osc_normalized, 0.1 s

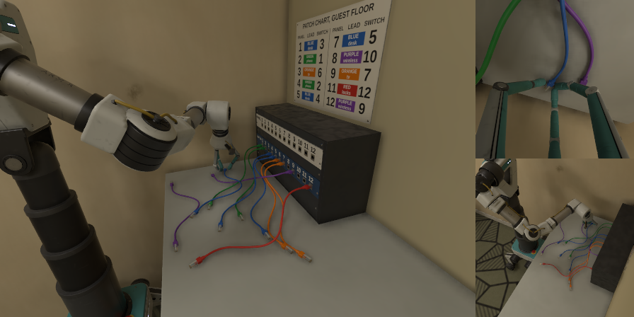R 545 194 838, 4 41 -91, -97 23 6, 15, tips 0 -28 199, 6 3 200, -6 3 200. Base. Camera 395 -685 1262, 22 89 -40, 96 -27 -6

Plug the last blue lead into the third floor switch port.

[0.000, 0.000, 0.000, 0.000, 0.000, 0.000, 0.83, 0.000, 0.000, 0.000, 0.000, 0.000, 0.000, 0.000, 0.000, 0.000, 0.000, 0.000, 0.000]
